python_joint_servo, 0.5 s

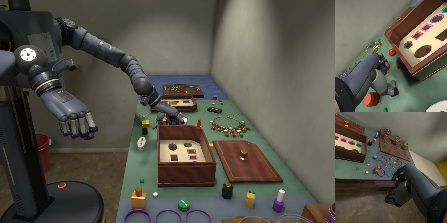R joints 32 77 -29 128 49 -78 60, 478 -364 982, 5 -2 -100, 96 -26 5, 16, tips 17 25 106, 17 68 108, 6 44 74, -10 40 66, -21 39 60. L joints 60 19 -80 83 23 -77 79, 624 57 814, 5 1 -100, -98 -18 -5, 29, tips 16 -16 107, 16 -77 107, 7 -43 75, -10 -40 66, -21 -39 60. Torso joints 684. Base. Camera 803 -834 1290, -19 90 -39, 98 22 2
right.servo_j([0.563, 1.350, -0.514, 2.229, 0.859, -1.367, 1.042])
right.gripper.move(0.016)
right.move_thumb(0.017, 0.025, 0.106)
right.move_index(0.017, 0.068, 0.108)
right.move_middle(0.006, 0.044, 0.074)
right.move_ring(-0.010, 0.040, 0.066)
right.move_little(-0.021, 0.039, 0.060)
left.servo_j([1.056, 0.335, -1.390, 1.452, 0.404, -1.335, 1.373])
left.gripper.move(0.029)
left.move_thumb(0.016, -0.016, 0.107)
left.move_index(0.016, -0.077, 0.107)
left.move_middle(0.007, -0.043, 0.075)
left.move_ring(-0.010, -0.040, 0.066)
left.move_little(-0.021, -0.039, 0.060)
torso.move(0.684)
base.move(0.000, 0.000, 0.000)

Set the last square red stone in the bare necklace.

right.servo_j([0.563, 1.351, -0.514, 2.228, 0.859, -1.366, 1.041])
right.move_index(0.017, 0.068, 0.107)
right.move_middle(0.006, 0.043, 0.074)
right.move_little(-0.021, 0.039, 0.059)
left.servo_j([1.047, 0.205, -1.368, 1.271, 0.359, -1.407, 1.485])
left.move_thumb(0.016, -0.016, 0.106)
left.move_ring(-0.010, -0.040, 0.065)
left.move_little(-0.021, -0.039, 0.059)
